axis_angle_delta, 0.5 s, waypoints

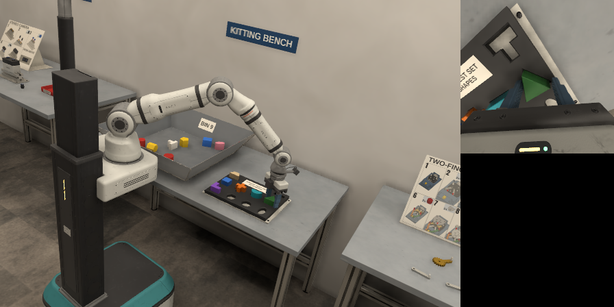R 450 -518 39, 0 1 -100, -42 -91 -1, 54. Base. Camera -869 -1147 945, 75 50 -44, 60 -79 13

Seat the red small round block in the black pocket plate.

position: -0.2 3.2 7.9; rotation: -0.53 -0.84 0.14 0.1; gripper: 5.8
base: 0.0 0.0 0.0
